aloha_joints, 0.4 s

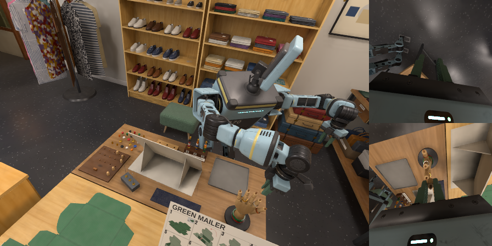R joints 131 20 -96 62 -77 105 -14, 594 -183 1087, -10 -12 -99, 82 -57 -1, 15. L joints 122 79 -79 121 101 -105 -41, 383 393 1057, 1 0 -100, 99 11 1, 32. Torso joints 425. Base. Camera 885 -665 1703, -75 27 -60, 27 96 10
[2.138, 1.386, -1.374, 2.110, 1.765, -1.832, -0.712, 0.29, 2.292, 0.355, -1.682, 1.086, -1.349, 1.841, -0.237, 0.14, 0.425, 0.000, 0.000, 0.000]

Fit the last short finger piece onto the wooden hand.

[2.138, 1.389, -1.374, 2.109, 1.766, -1.831, -0.715, 0.29, 2.256, 0.294, -1.692, 1.041, -1.359, 1.814, -0.142, 0.00, 0.425, 0.000, 0.000, 0.000]
